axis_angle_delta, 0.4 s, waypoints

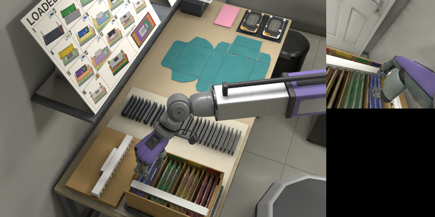R 522 579 157, 0 4 -100, 17 98 4, 36, tips 15 22 122, 24 73 123, 7 73 123, -9 31 78, -18 32 70. Base. Camera 90 1018 1205, 42 -48 -77, -76 -65 0

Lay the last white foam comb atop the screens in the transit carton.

position: 8.5 -2.3 -0.3; rotation: -0.04 0.02 -1.00 26.2; thumb: 0.0 0.0 0.0; index: 0.0 0.0 0.0; middle: 0.0 0.0 0.0; ring: 0.0 0.0 -0.1; little: 0.0 0.0 0.1
